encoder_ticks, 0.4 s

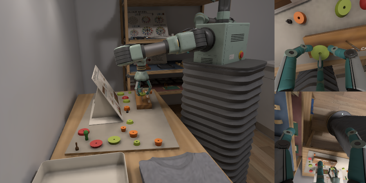R joints 110 59 -87 131 -111 122 82, 349 -262 1137, 0 0 -100, -64 77 0, 142, tips 0 -82 147, 71 41 147, -71 41 147. L joints 72 61 -89 124 -136 100 17, 386 286 908, -1 0 -100, 96 -28 -1, 49, tips 0 32 147, 28 -16 147, -30 -16 147. Torso joints 425. Base. Camera -546 1075 1306, 74 -60 -30, -63 -77 -3
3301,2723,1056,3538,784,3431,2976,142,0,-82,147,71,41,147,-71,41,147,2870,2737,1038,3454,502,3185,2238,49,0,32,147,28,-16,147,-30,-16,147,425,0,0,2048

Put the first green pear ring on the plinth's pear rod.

3301,2723,1056,3538,784,3431,2976,142,0,-82,147,71,41,147,-71,41,147,2808,2725,1027,3422,464,3125,2258,35,0,27,146,24,-13,145,-24,-13,145,425,0,0,2048
